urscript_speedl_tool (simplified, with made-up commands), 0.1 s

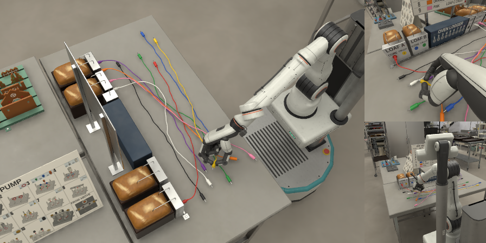R 195 1522 682, 1 79 -61, -96 18 23, 0, tips 25 53 155, 26 80 157, 9 64 89, -15 61 80, -31 60 72. Base. Camera 1583, 3 86 51, 100 -4 0

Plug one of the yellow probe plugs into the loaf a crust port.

speedl(in_tool([0.061, 0.038, 0.041, -0.23, 0.13, 0.58]), a=5)
rq_move(255)
set_thumb([0.000, 0.000, 0.000])
set_index([0.000, 0.000, 0.000])
set_middle([0.000, 0.000, 0.000])
set_ring([0.000, 0.000, 0.000])
set_little([0.000, 0.000, 0.000])
set_base([0.000, 0.000, 0.00])
